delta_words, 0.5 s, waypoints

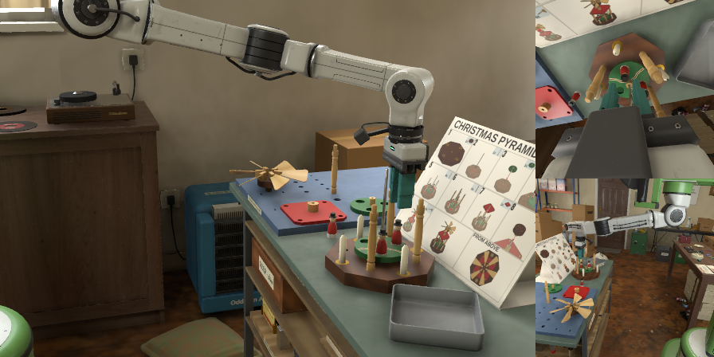R 271 422 1218, 0 100 0, 23 0 -97, 26. Base. Camera 571, 0 30 95, 100 -1 0

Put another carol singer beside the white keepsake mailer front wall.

R right 1 down 37 tipaway 0 B500500500
